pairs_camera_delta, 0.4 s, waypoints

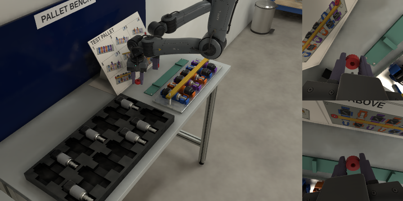R 26 -191 1663, 0 78 62, 19 -61 77, 31. L -67 -98 1544, 0 78 63, 99 8 -10, 31. Base. Camera 948, 0 -78 -63

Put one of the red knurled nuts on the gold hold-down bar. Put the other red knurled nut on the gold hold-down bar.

R: position x=+40 y=-45 z=-24 rotation rx=+0.2 ry=-19.4 rz=-15.9 grip=-31 | L: position x=+40 y=-20 z=-55 rotation rx=-0.5 ry=-18.3 rz=-15.0 grip=-31 | base forward=+0 left=+0 turn_left=+0.0
